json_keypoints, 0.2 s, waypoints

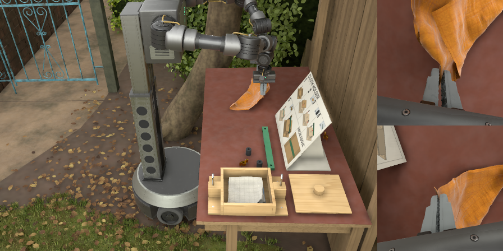R 546 -86 907, 0 1 -100, -100 -2 0, 2. L 542 129 904, 0 0 -100, -99 11 0, 7. Base. Camera 359 -1811 1968, -10 80 -59, 99 9 -5
{"right": {"points": [545.7, -86.7, 1027.2, 557.2, -85.8, 907.2, 535.2, -86.3, 907.1]}, "left": {"points": [541.8, 128.6, 1023.8, 529.1, 130.1, 903.7, 555.5, 127.2, 903.8]}, "base": [0.0, 0.0, 0.000]}

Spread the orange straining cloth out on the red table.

{"right": {"points": [524.2, -85.7, 1069.6, 535.8, -84.9, 949.6, 512.8, -85.5, 949.6]}, "left": {"points": [520.2, 144.4, 1068.3, 506.9, 145.8, 948.3, 533.7, 143.2, 948.3]}, "base": [0.1, 0.0, 0.000]}
